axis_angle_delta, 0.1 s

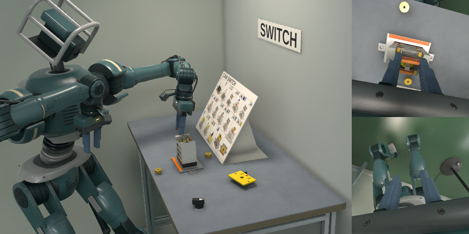R 276 -120 1023, -17 -1 -99, 0 -100 1, 33. L 348 266 954, -12 -14 -98, -76 65 0, 30. Base. Camera 1269 -998 1586, -56 75 -35, 82 57 -7

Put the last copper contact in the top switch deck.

right position: 0.0 0.0 0.0
left position: 0.1 0.0 -1.7; rotation: -0.09 -0.51 0.86 0.3; gripper: 0.0
base: 0.0 0.0 0.0
